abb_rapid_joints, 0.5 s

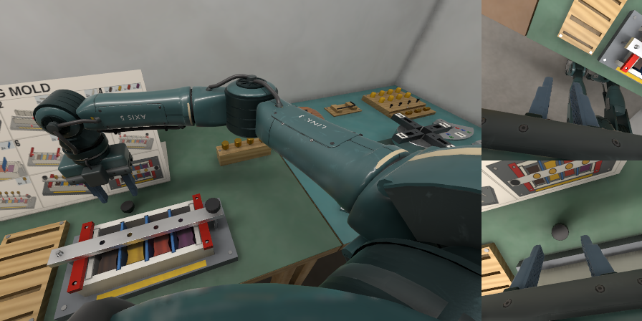R joints 85 4 -87 70 -95 91 -99, 499 37 75, -1 0 -100, -25 -97 1, 54. L joints 126 75 -100 124 -68 105 -128, 326 311 237, -1 -1 -100, 1 -100 1, 27. Torso joints 391. Base. Camera 99 -44 463, 61 -39 -69, -53 -85 0
T_ROB_R: MoveAbsJ [85.2,3.6,-87.0,69.7,-95.2,91.2,-99.3], vmax, fine, tool0;
T_ROB_R: g_MoveTo 54.0;
T_ROB_L: MoveAbsJ [126.1,75.4,-100.5,124.1,-67.7,105.0,-128.5], vmax, fine, tool0;
T_ROB_L: g_MoveTo 26.9;
Set_torso [391.0];
Set_base [0.0,0.0,0.0];

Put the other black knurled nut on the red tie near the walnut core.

T_ROB_R: MoveAbsJ [84.1,3.1,-88.0,68.9,-96.3,89.7,-100.6], vmax, fine, tool0;
Set_base [0.1,0.0,0.0];
